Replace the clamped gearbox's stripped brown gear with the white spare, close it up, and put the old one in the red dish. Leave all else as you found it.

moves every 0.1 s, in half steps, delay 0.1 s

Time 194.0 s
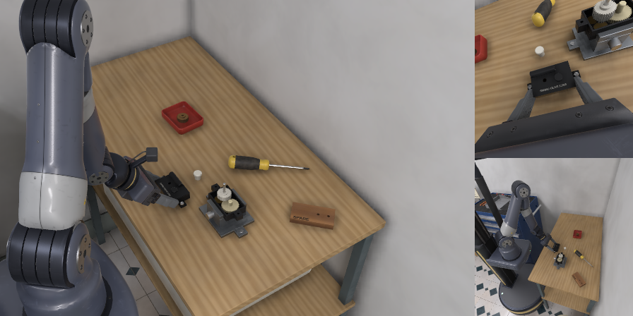C545 R471747467555575536555500416078e437619437

R555416472503512473500
R577414462500516473500
R589424459496512486500
R591436456494506503500
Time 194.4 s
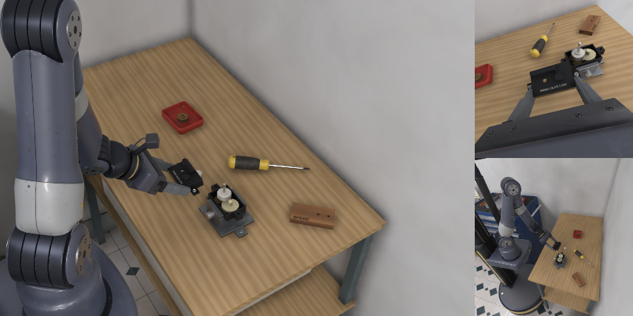C545 R482730462570564532547493412078e437611423

R587456457495496520500
R575476462499486528500
R550496478502486521500
R525512490503490511500
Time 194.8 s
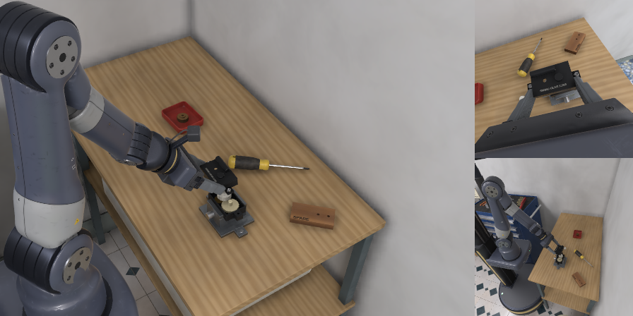C545 R500720453561573532550496414078e441604400

R507522495500496506500
R501524496
R501522499
R500520500
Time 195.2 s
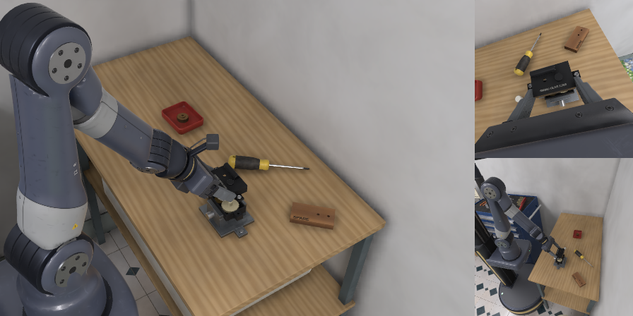C545 R503724452555576535554500416078e445605401

R500516500
R499512499
R499506499
hold
